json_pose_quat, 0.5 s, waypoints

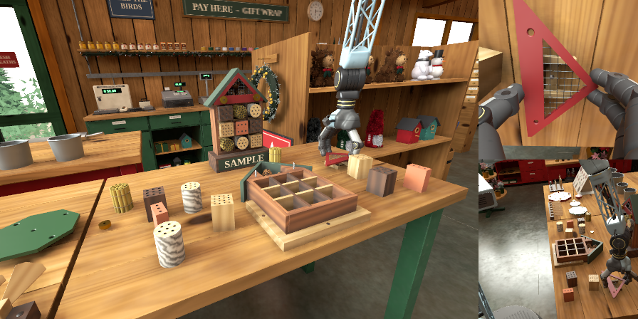R 609 -425 44, 2 -1 -100, 92 -39 2, 88, tips 0 -60 176, 30 52 178, 0 52 178, -30 119 162. Base. Camera 317 434 325, 66 -67 -33, -72 -69 -5
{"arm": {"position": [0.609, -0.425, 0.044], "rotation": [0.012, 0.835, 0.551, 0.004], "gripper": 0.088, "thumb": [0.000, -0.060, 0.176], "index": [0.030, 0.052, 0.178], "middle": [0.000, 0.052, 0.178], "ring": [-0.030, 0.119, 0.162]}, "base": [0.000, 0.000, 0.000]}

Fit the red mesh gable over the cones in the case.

{"arm": {"position": [0.624, -0.371, 0.123], "rotation": [0.011, 0.835, 0.551, 0.004], "gripper": 0.073, "thumb": [0.000, -0.038, 0.174], "index": [0.030, 0.033, 0.176], "middle": [0.000, 0.035, 0.176], "ring": [-0.030, 0.103, 0.173]}}
